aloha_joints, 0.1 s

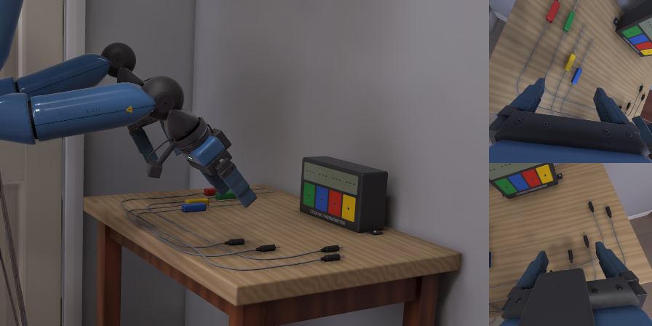R joints 19 -23 124 9 -61 -14, 425 -302 104, 64 -8 -76, -12 -99 0, 94. L joints -25 -6 118 2 -85 -139, 451 34 124, 41 -22 -88, 20 -92 33, 94. Torso joints 794. Base. Camera -309 -1465 384, 54 83 -16, 84 -54 5
[-0.440, -0.098, 2.061, 0.028, -1.475, -2.424, 1.00, 0.331, -0.397, 2.159, 0.154, -1.072, -0.240, 1.00, 0.794, 0.000, 0.000, 0.000]

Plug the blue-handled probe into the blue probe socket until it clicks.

[-0.440, -0.099, 2.062, 0.028, -1.475, -2.425, 1.00, 0.301, -0.404, 2.156, 0.124, -1.045, -0.187, 1.00, 0.794, 0.000, 0.000, 0.000]
